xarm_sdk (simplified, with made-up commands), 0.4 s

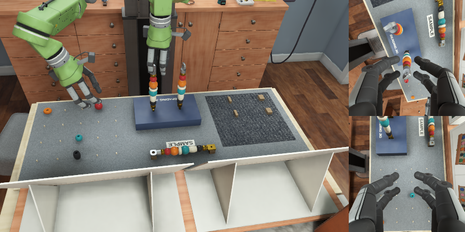R 585 -245 180, 0 43 -90, 100 0 0, 30, tips 18 -23 147, 18 23 147, -18 23 146, -18 -23 147. L 522 -32 236, 0 0 -100, 95 -30 0, 28, tips 18 22 147, 18 -22 147, -18 -22 147, -18 22 146. Base. Camera 1249 -132 757, -69 16 -71, 16 99 6
right.set_servo_cartesian([585.0, -244.5, 180.5, 179.8, -25.2, 90.1])
right.set_gripper_position(202)
right.move_thumb(18.4, -23.1, 146.7)
right.move_index(18.4, 23.0, 147.0)
right.move_middle(-18.4, 23.2, 146.5)
right.move_ring(-18.4, -23.3, 146.8)
left.set_servo_cartesian([522.2, -32.3, 235.7, 179.7, 0.2, 72.7])
left.set_gripper_position(191)
left.move_thumb(18.4, 22.1, 146.8)
left.move_index(18.4, -22.2, 146.6)
left.move_middle(-18.4, -22.1, 146.8)
left.move_ring(-18.4, 22.3, 146.4)
base.move(0.0, 0.0, 0.0)

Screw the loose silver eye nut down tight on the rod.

right.set_servo_cartesian([585.2, -244.8, 180.3, 179.7, -25.2, 90.1])
right.set_gripper_position(201)
right.move_thumb(18.4, -22.7, 147.0)
right.move_index(18.4, 23.1, 147.0)
right.move_middle(-18.4, 23.1, 146.5)
right.move_ring(-18.4, -24.0, 146.7)
left.set_servo_cartesian([506.7, -35.4, 235.9, 180.3, -0.1, 126.5])
left.set_gripper_position(189)
left.move_thumb(18.3, 22.4, 146.7)
left.move_index(18.4, -22.3, 146.5)
left.move_middle(-18.4, -22.2, 146.7)
left.move_ring(-18.4, 22.1, 146.6)
